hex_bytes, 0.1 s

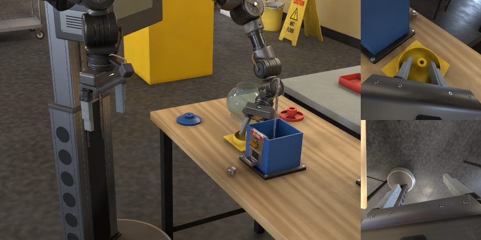R -176 522 1181, 0 100 0, -50 0 -86, 110. L 246 875 1809, -45 62 -65, -82 1 57, 45. Camera 909, 0 41 91, 100 0 0

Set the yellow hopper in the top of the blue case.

800800800800800800000800800800800800800976
